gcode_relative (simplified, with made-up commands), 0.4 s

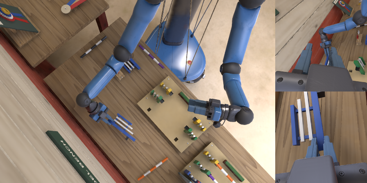R 640 -417 71, 40 54 -74, 83 -56 4, 15. L 572 -30 403, -17 -98 -12, -66 20 -72, 40. Base. Camera 728 -260 1506, -18 -1 -98, -5 100 0

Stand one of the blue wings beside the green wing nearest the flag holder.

T1 G91 G1 X-12.9 Y58.4 Z91.2 A4.6 B-19.4 C10.1 S0.3
T2 G91 G1 X0.1 Y-0.5 Z0.5 A0.1 B-0.1 C-0.3 S39.8
